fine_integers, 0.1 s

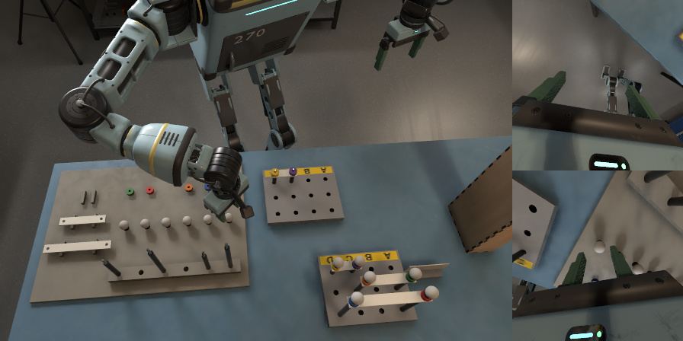R 485 -291 70, 0 0 -100, 41 -91 0, 45. L 332 300 229, 0 0 -100, 0 -100 0, 110. Base. Camera 881 -406 923, -47 23 -85, 44 90 0
48490,-29145,6958,30691,6595,-87,4484,33162,29985,22879,31407,13,17,11000,0,0,0

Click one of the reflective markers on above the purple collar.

48537,-29363,6158,30691,6589,-78,4484,33160,29974,22880,31407,11,17,11000,1,16,0
